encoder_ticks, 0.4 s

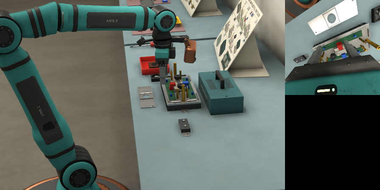R joints 4 -21 121 0 81 28, 434 -29 93, 0 0 -100, 54 84 -1, 71. Base. Camera -269 -1447 782, 36 83 -43, 91 -42 -5
2097,1805,3420,2045,2968,2368,71,0,0,2048

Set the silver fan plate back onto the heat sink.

2057,1773,3456,2047,2964,1793,71,0,0,2048
